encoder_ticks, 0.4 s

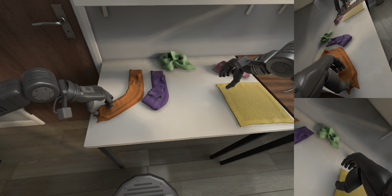R joints 83 81 -65 115 -115 66 -138, 510 -386 113, 8 0 -100, 99 -7 8, 52, tips 15 13 124, 21 80 125, 4 80 125, -13 81 122, -28 83 109. L joints 92 61 -86 122 84 -53 3, 445 147 45, 0 0 -100, -53 85 -1, 40, tips 15 -19 124, 21 -74 126, 4 -75 126, -13 -75 121, -28 -77 109. Torso joints 174. Base. Head -5 42. Camera 162 -8 467, 61 -6 -79, -9 -100 1
2993,2968,1314,3361,737,2800,474,52,15,13,124,21,80,125,4,80,125,-13,81,122,-28,83,109,3099,2740,1073,3433,2998,1449,2083,40,15,-19,124,21,-74,126,4,-75,126,-13,-75,121,-28,-77,109,174,0,0,2048,1991,2525

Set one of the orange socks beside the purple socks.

2993,2968,1313,3361,736,2800,474,52,15,13,124,21,81,125,4,81,125,-12,80,122,-28,83,109,3092,2748,1071,3436,2996,1455,2076,40,15,-19,124,21,-75,126,4,-75,126,-12,-75,121,-28,-77,109,174,0,0,2048,1991,2525
